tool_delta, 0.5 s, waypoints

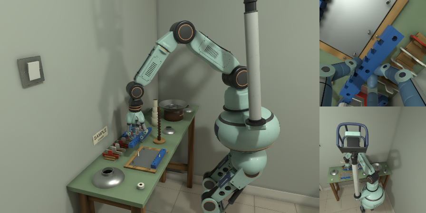R -135 551 1088, -5 100 0, -97 -5 25, 17, tips 0 -29 147, 5 6 146, -11 5 144. Base. Camera 634, -1 33 94, 100 2 0

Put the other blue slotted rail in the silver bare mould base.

R550487518501501498485t500512495i497488495m499496499 B499500500
